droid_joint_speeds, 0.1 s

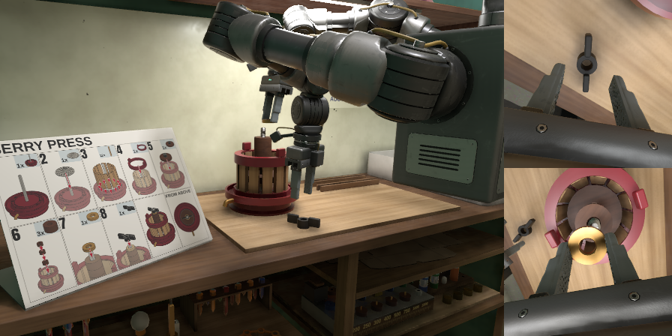R joints 121 -14 -123 53 -59 50 -93, 607 74 1081, 3 20 -98, 99 -17 0, 38. L joints 107 16 -111 126 -69 1 31, 418 122 907, 7 1 -100, 22 -98 1, 52. Torso joints 693. Base. Camera -278 831 1169, 77 -60 -20, -61 -79 2

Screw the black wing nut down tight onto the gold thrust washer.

[-0.07, -0.16, -0.19, -0.27, 0.08, 0.18, -0.02, 0.74, -0.25, 0.00, -0.07, -0.19, 0.04, 0.04, 0.31, 0.53, 0.001, 0.000, 0.000, 0.00]
